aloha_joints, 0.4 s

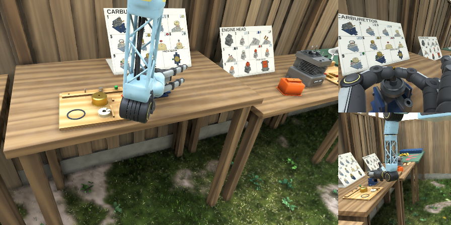R joints 34 95 4 85 -7 -90 86, 766 -398 113, 89 -46 0, -46 -89 0, 0, tips 0 -13 158, 30 109 169, 0 8 160, -30 106 171. Torso joints 902. Camera -36 -156 503, 76 -30 -58, -31 -95 9
[0.599, 1.665, 0.075, 1.485, -0.123, -1.575, 1.492, 0.00, 0.000, -0.013, 0.158, 0.030, 0.109, 0.169, 0.000, 0.008, 0.160, -0.030, 0.106, 0.171, 0.902]

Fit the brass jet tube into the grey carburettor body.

[0.599, 1.665, 0.075, 1.485, -0.123, -1.574, 1.492, 0.08, 0.000, -0.019, 0.158, 0.030, 0.118, 0.162, 0.000, 0.016, 0.160, -0.030, 0.119, 0.162, 0.902]
